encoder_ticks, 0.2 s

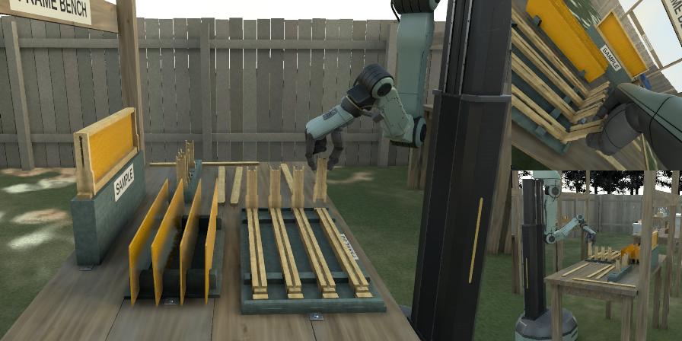R joints -48 -10 136 -39 -106 29, 379 150 147, -1 -25 -97, 100 -7 1, 12, tips 20 33 148, 21 74 150, 8 54 76, -13 52 68. Torso joints 704. Base. Camera 680 1304 440, -10 -96 -26, -99 10 0
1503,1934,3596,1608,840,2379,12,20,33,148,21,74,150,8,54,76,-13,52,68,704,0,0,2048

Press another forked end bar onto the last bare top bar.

1503,1933,3592,1613,844,2384,0,22,51,143,24,56,144,8,54,75,-13,52,68,705,0,0,2048
